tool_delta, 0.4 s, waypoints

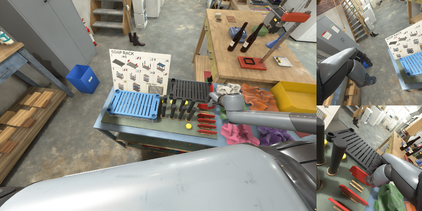R 324 595 367, 0 100 0, 6 0 100, 0, tips 17 39 123, 24 54 125, 6 54 124, -13 41 57. L -452 156 277, 0 100 0, 17 0 -99, 20, tips 17 -21 123, 26 -71 125, 6 -44 75, -13 -40 67. Base. Head -10 59. Camera 705, 0 86 52, 100 0 0

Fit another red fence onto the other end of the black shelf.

R530554488499502466501t503519492i499489496m500491495r500500500 L501500500500500500501t500500500i500500500m500500500r500500499 B500500500 E501500
